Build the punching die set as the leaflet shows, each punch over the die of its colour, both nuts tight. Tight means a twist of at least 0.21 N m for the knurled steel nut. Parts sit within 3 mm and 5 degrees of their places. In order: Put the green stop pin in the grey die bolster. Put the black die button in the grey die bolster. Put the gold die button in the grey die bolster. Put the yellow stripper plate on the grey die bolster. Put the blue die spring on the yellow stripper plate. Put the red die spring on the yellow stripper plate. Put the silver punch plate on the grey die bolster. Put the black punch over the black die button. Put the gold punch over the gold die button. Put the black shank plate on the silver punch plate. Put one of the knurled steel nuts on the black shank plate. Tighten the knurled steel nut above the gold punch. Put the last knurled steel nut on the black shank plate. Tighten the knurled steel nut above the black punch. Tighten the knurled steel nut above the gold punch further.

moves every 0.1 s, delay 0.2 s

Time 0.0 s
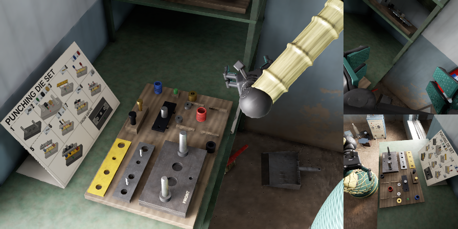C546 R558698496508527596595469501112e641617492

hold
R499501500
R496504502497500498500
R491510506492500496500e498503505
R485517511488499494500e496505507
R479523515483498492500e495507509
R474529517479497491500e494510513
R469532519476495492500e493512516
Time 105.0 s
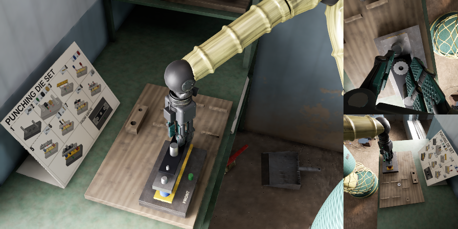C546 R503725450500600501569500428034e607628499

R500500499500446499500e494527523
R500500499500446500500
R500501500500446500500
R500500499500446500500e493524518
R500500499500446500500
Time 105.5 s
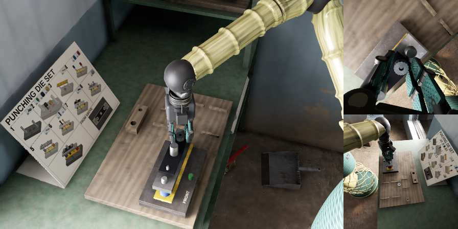C546 R503725450500600500598500521034e604643512

R500500500500446500500
R500500500500446500500e493521512
R500500499500446499500
R500500500500446499500e493521511
R500500499500448500479
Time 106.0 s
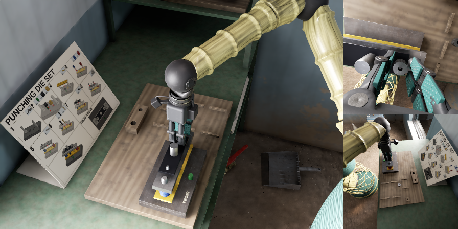C546 R503724450500600500532500595034e601655521

R500500499500466500500
R500500499500491500500
R499500500500519500500e502496498
R499500500500542500500
R500500500500553500500e506482491
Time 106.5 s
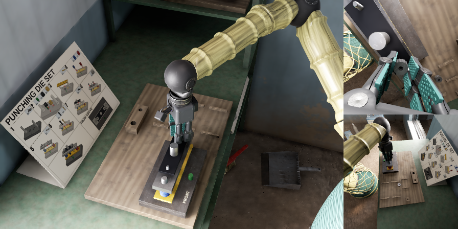C546 R503725450500600500464500593024e598662524

R500500500500555500500
R499500500500555500500e506480488
R499500500500554500500
R499500500500554500500e506478486
R499500500500555500500
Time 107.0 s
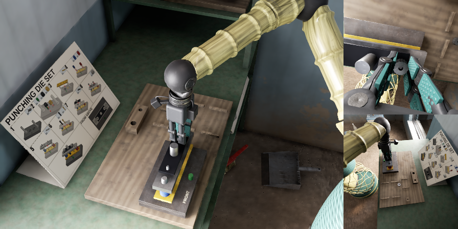C546 R503725450501600500552500585024e601653519

R500500500500554500500e506477483
R499500500501554500500
R499500500501554500500e505476480
R499500500501554500500
R499500500500554500500
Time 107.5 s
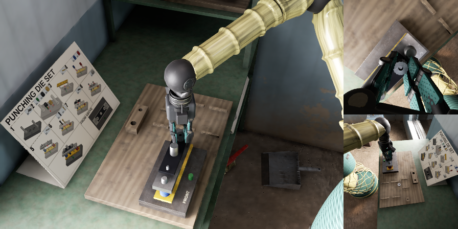C546 R503725450501600500600499500024e604640510

R499500500501555500500e505473471
R499500500501554500500
R499500500500554500500
R499500500500554500500e502472463
R499500500501554499500
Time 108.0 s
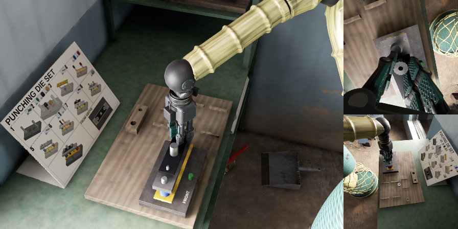C546 R503725450500600500551500414024e607626496

R499500500500554499500e500474457
R500500500500554500500e500476455
R500500500501554500500e499478452
R500500500501554500500
R500500500501554500500
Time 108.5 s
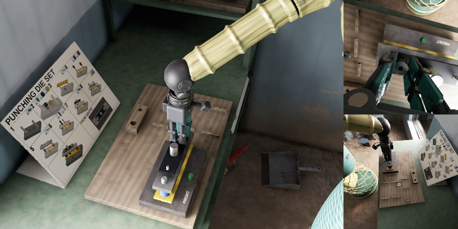C546 R503725450500600499453500412024e608612474

R500500500501554499500e493484445
R500500500501554499500
R500500500501554500500
R500500500501554499500e489494442
R500500500501554499500
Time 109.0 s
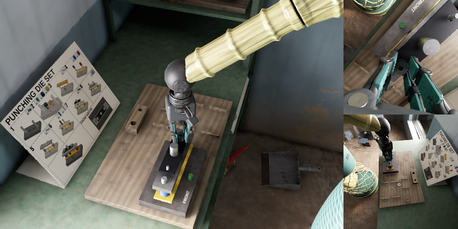C546 R503725450500600499400500494024e606603446

R500500500501554499500e487501443
R500500500501552499500
R500500501501535499500
R500500501501514499500
hold
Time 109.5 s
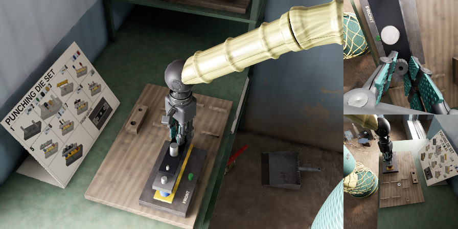C546 R503725450500600500443500582024e600602417

R500500501500500500500
R500500501500500500510
R500500500500498500500
R500500500500494500500
R500500500500477500500
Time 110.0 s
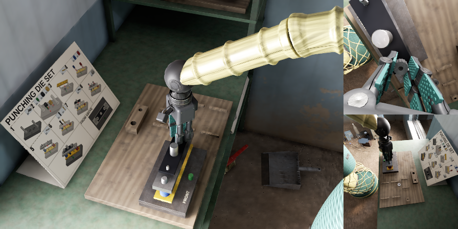C546 R503725450500600500454500589026e598603412

R500500500500458500500e511495543
R500500500500448500500
R500500500500446500500e513500556
R500500499500446500500
R500500499500446500500e510507557
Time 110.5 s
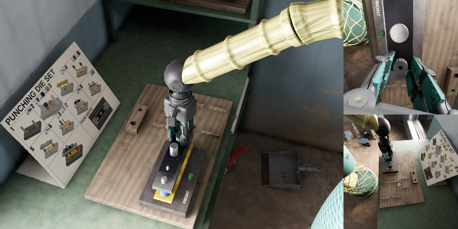C546 R503725450500600500415500552034e602601428

R500500500500446500500
R500500500500446500500
R500500499500446500500e505517555
R500500499500447500500
R500500500500447500500
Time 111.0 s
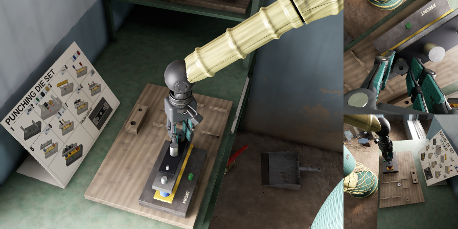C546 R503725450500600501412500453034e607605457

R500500499500446499500e500525549
R500500499500446499500
R500501501500446500500
R500500500500446500500e497527540
R500500499500446500500
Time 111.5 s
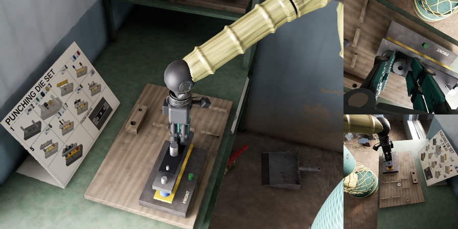C546 R503725450500600501494501400034e608618484

R499501499499447500500
R500501499500447500500e495528530
R500499500500446500500
R500500500500446499500
R500500500500446500500e493526522
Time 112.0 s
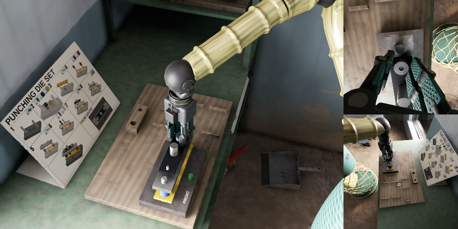C546 R503725450500600500582500443034e606632503

R500500499500446500500
R500500500500446500500e493525518
R500500499500446500500
R500501499500446500500e493523515
R500500500500447500500
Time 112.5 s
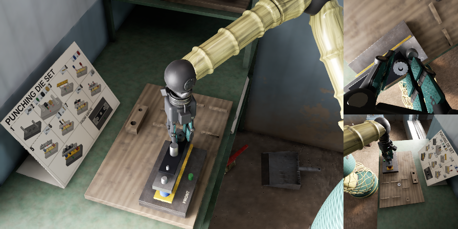C546 R503725450500600500591500541034e603646515

R500500500500446500500e493521511
R500500499500446500500
R500500499500446500500e493520510
R500500499500448500479
R500500500501466500500
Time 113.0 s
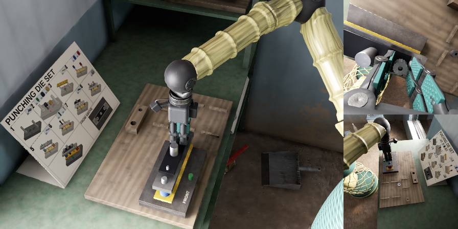C546 R503725450500600500512500599034e600658522

R500500500500491500500
R500500500500519500500e501497498
R499500500500542500500
R499500500500553500500
R500500500500555500500e505481490
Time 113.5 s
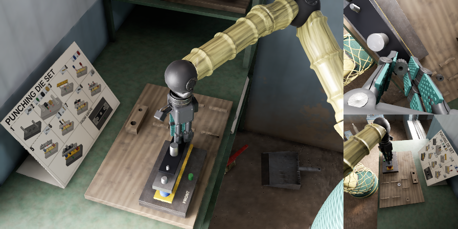C546 R503725450500600500474500597024e599662524

R500500500500555500500
R500500500500554500500e505480487
R500500499500554500500
R499500499500555500500e506479486
R499500499500554500500
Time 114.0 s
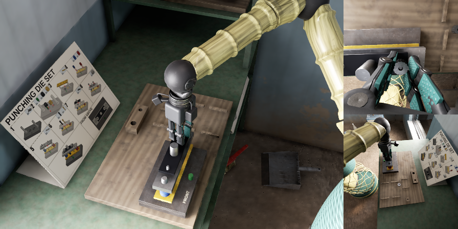C546 R503725450500600500568500573024e602651518

R499500499500554500500
R499500499500554500500e506476480
R499500499500554500500
R499500499501554500500e505474476
R499500499501554500500
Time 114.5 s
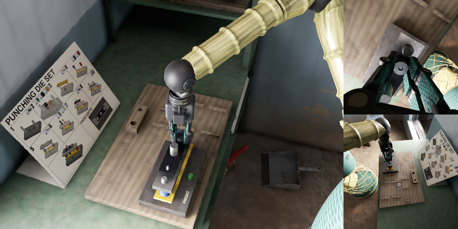C546 R503725450501600500598499479024e605639509

R499500499501554500500
R499500499501554500500e504472467
R499500499501554500500
R499500499501554500500
R499500499501554500500e501474458
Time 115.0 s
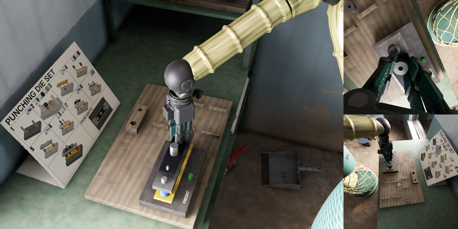C546 R503725450501600500532500405024e607624494

R499500499501554500500
R499500500501554500500
R499500499501554500500e497478449
R499500500501554500500
R500500500501554499500
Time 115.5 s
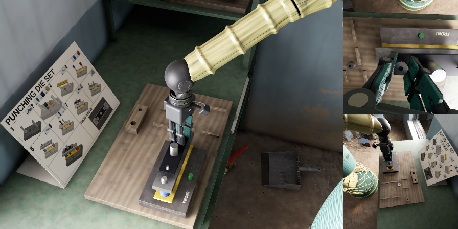C546 R503725450500600499436500423024e608610471

R500500500501554499500e492487444
R500500500501554499500
R500500500501554499500
R500500500501554499500e488496442
R500500500501554499500
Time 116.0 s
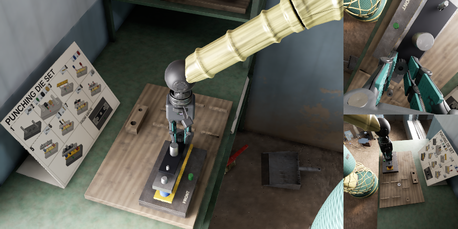C546 R503725450500600499401500515024e605602442

R500500500501552499500
R500500500501535499500e489504462
R500500500501514499500
hold
hold
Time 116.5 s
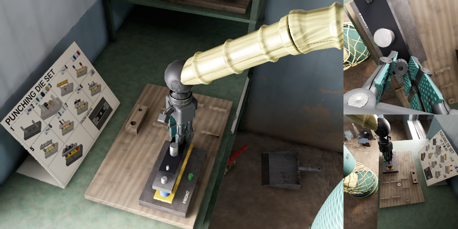C546 R503725450500600500452500588024e599602415

R500500500500497500510
R500500500500492500500
R500500500501475500500
R500500499501458500500
R500500500500450500500e512499553
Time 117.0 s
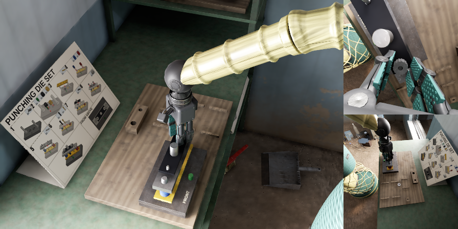C546 R503725450500600500449500586034e599602416

R500500501499448500500
R500500500500449500500
R500500499500449500500e508507553
R500500498500449500500
R500500500500449500500e506514553
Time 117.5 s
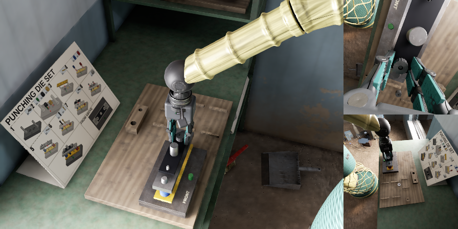C546 R503725450500600500401500514034e605602441

R500500500500449500500
R500500500500449500500
R500500499500450500500e501521548
R500500499500450499500
R500500500500449499500
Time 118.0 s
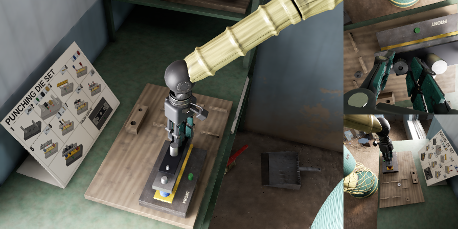C546 R503725450500600501433500426034e608610469

R500500500500453500479e499524539
R500500499500473500500
R500500500499498500500
R499500499500523500500
R500500499500541500500
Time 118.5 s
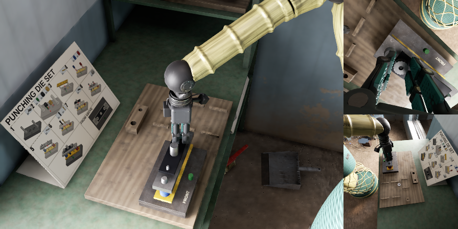C546 R503725450500600500508500400025e608621489

R500500499500549500500e500478461
R500500500500550500500
R500500500500550500500
R500500500501550500500e496481453
R500500499501550499500
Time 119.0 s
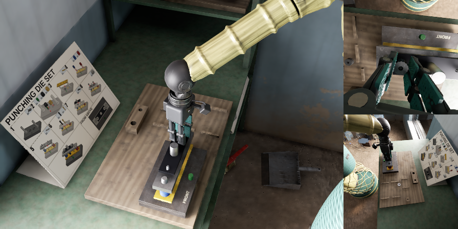C546 R503725450500600500443500418024e608612474

R500500500500549499500
R500500500501549499500e493489448
R500500500501550499500
R500500500501549499500
R500500500501549499500e489496447
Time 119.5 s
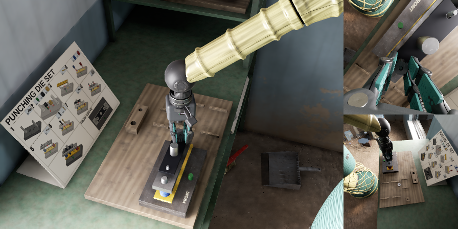C546 R503725450500600499400500498024e606603448

R500500500501549499500
R500500500501549499500e487502447
R500500500501549499500
R500500500501548499500e485507449
R500500500501547499500e489506465
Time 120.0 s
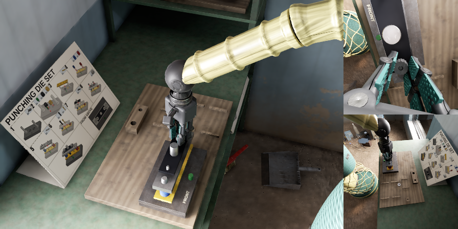C546 R503725450500600499440500580024e600602420

R500500500501544499500e493504480
R500500500500529500500
R500500500500512500500
hold
hold
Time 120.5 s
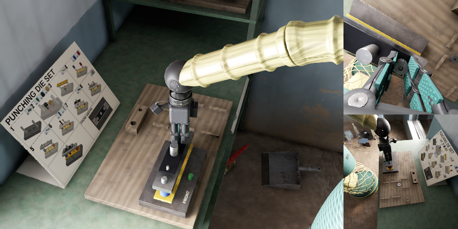C546 R503725450500600500514500599024e595604404

R500500500500499500510
hold
hold
hold
R500496500500500500508e504498505
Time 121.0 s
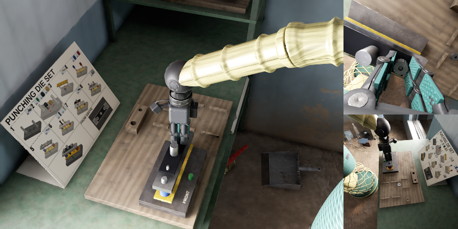C546 R503725450500600500516500599034e595604403

R500486500e510495508
R500475500e514494504
R500465499e519493506
R500466499e522491519
R500475500e524490542
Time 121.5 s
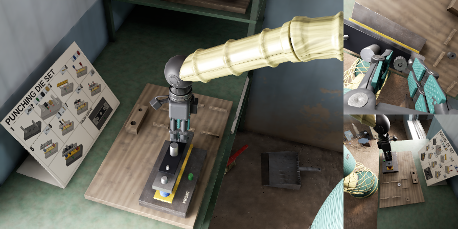C546 R503720450500600500516500599042e599603405

R500484502500500499500e517494540
R498490502e507498519
R498495498
hold
hold
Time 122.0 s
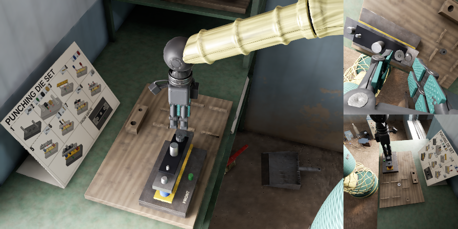C546 R503707451501600500516500599042e608599419

hold
hold
hold
hold
R500500501500499500500
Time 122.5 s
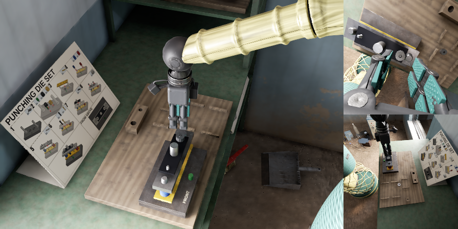C546 R503707450501600500516500599042e608599419

R500500501500498500500
R500500501500497500500
R500501501500496500500e499500500
R499501501500495500500e498500499
R499502502500493500500e499500501
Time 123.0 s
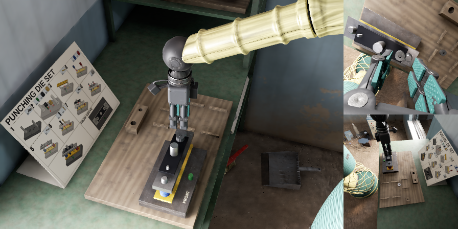C546 R503707450501600500513500599042e608599420

R500502503500492500500
R500502503500492500500e499501502
R499502503500491500500e498501501
R499502503500489500500e498501502
R499502504500488500500e498500503
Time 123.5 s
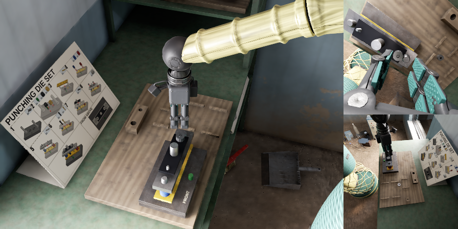C546 R502708452501600500501500600042e608599421

R499503505499488501500e498500504
R499503505499487501500e498501504
R499503505500485500500e498501504
R499503506501484500500e497501504
R499504506500484500500e497501504
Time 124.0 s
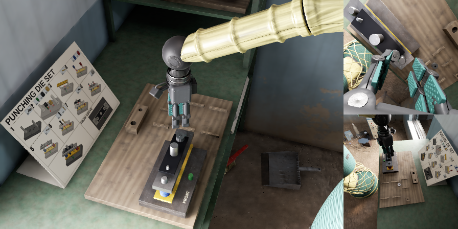C546 R502709454500600499478501598042e606600422

R499504506500483500500e497501505
R499504506500482501500e497501505
R499505506500481501500e497501505
R499505507500481500500e496502505
R498505508500480500500e496502506
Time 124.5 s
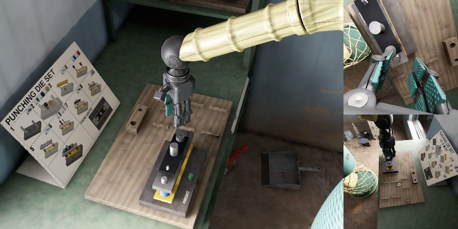C546 R501712458500600499448500585042e605600425

R498505508500479500500e497501506
R499505508501478500500e497501506
R499505508501478501500e497501506
R499506508500477501500e497501506
R499506508500477500500e496502506
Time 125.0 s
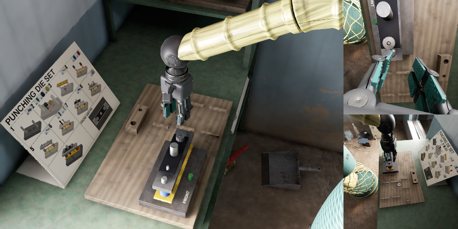C546 R500714462500600500419500559042e603601429

R499507508500477500500e495502506
R499506509500476500500e496502506
R500506509500475501500e496502506
R500507509500475501500e496502507
R499507509501475500500e496502507
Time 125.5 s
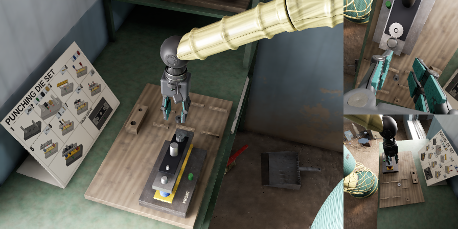C546 R500718467500600499402500518042e601602432

R499507509501474500500e495503507
R499507510500474501500e496503507
R500507510500474501500e496503507
R500508510501474500500e496503507
R500508509501474500500e495503507
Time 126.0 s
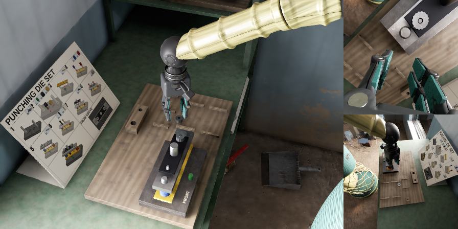C546 R499722472499600499405499470042e598603437

R500508509500473500500e495502507
R500507509500473501500e496502507
R500508510501474501500e496503507
R500508510501474500500e496503506
R500508509501474500500e495503506
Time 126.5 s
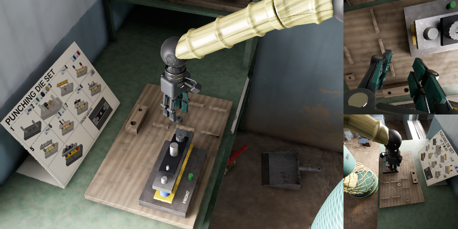C546 R499726477499600499432499427042e596605441

R500508509501474500500e496503506
R501508509500474500500e496503507
R501508509500475500500e497503507
R501508509500475501500e497503506
R501508508501476501500e497503506
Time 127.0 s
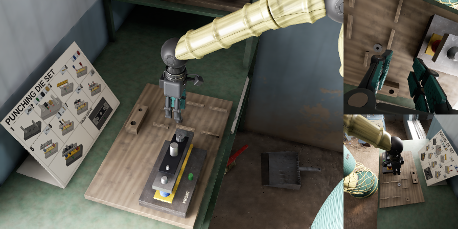C546 R500731483500600499475499403042e594607445

R501507508501476500500e496503506
R501507509501476500500e496503506
R501508509500477500500e496503506
R502508508500478500500e496503506
R501507507501478500500e497503505
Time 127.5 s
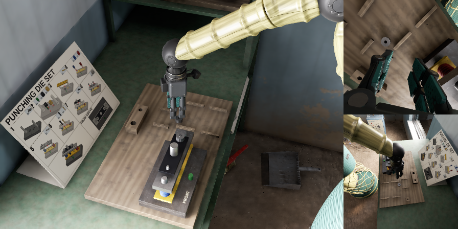C546 R500735488499600500521500402042e592608449

R501507507501478500500e497503505
R501507507500479500500e497503505
R501506507500480500500e497503505
R502506507501481500500e498502505
R502506507501481500500e498502505
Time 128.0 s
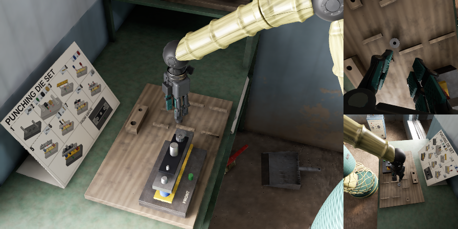C546 R501739492500600500559500420042e590610452

R501506506500482500500e497502505
R501506506500483500500e497503504
R501506505500484500500e498502503
R502505505500485500500e498502503
R501504505500486500500e498502503
